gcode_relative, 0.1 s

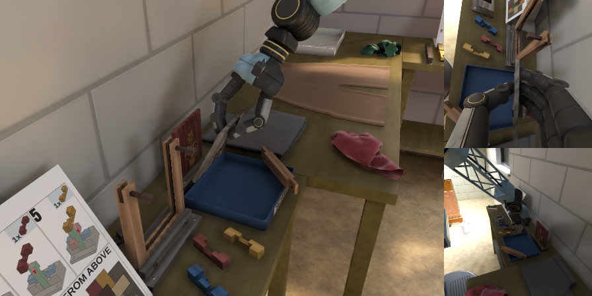R 620 -135 205, 44 43 -79, 90 -17 40, 4, tips 0 -17 175, 30 9 178, 0 11 178, -30 12 178. Camera 437 590 603, 22 -82 -52, -97 -25 -1

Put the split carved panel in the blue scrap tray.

G91 G1 X-0.3 Y-0.2 Z-4.6 A0.1 B-0.5 C0.2 S0.0
